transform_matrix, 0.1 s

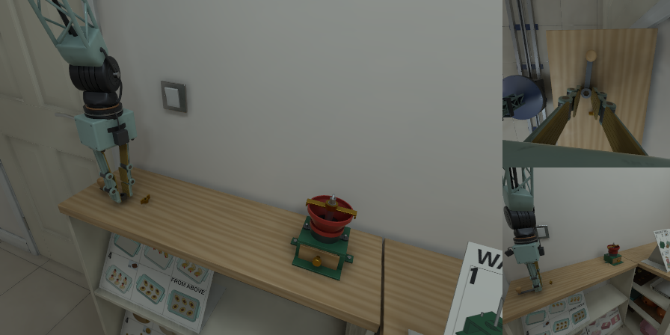R 701 254 896, 1 0 -100, 99 -16 1, 27. Camera 176 -356 1395, 82 31 -49, 38 -92 5
matrix: 0.158 0.987 0.005 0.701 0.987 -0.158 -0.001 0.254 0.000 0.005 -1.000 0.896; gripper: 0.027

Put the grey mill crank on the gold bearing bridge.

matrix: 0.302 0.953 -0.003 0.704 0.953 -0.302 0.001 0.225 0.000 -0.003 -1.000 0.925; gripper: 0.013
